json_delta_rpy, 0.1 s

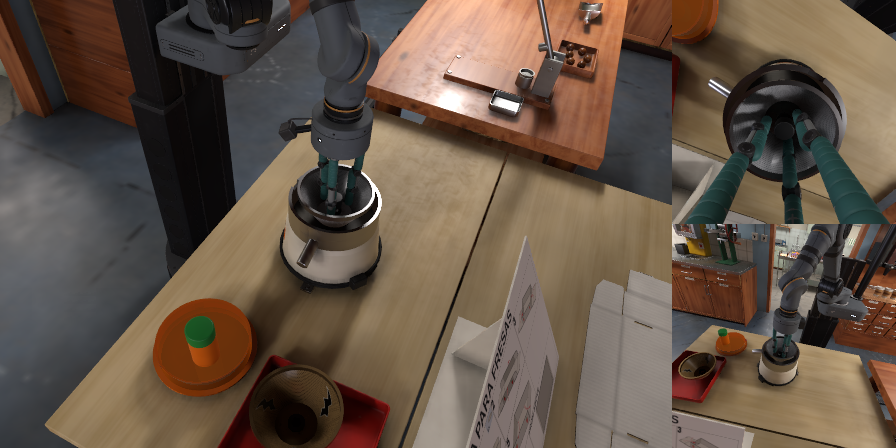R 490 -286 156, 0 -1 -100, -94 34 -1, 39. Camera 738 -919 835, -24 63 -74, 90 42 7

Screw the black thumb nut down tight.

{"arm": {"rotation": {"roll": 0.0, "pitch": 0.0, "yaw": 10.9}}}
